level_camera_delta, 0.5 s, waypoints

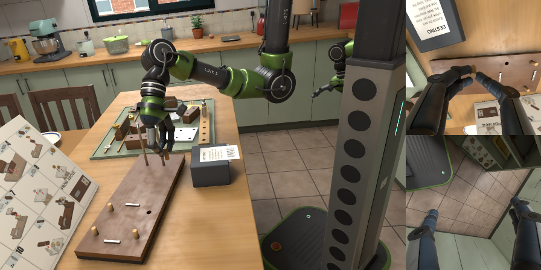R 493 530 1153, -25 91 34, -54 -42 73, 126, tips 0 -75 146, 12 74 147, -12 74 147. L -149 375 644, 1 100 2, -35 2 -94, 3, tips 0 11 145, 12 -11 146, -12 -7 145. Base. Camera 1386, -5 47 88, 99 11 0

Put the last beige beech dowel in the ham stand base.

R500500500i500500500m500500500 L449562395497452500497t500496499i500505498m500501499 B500500500
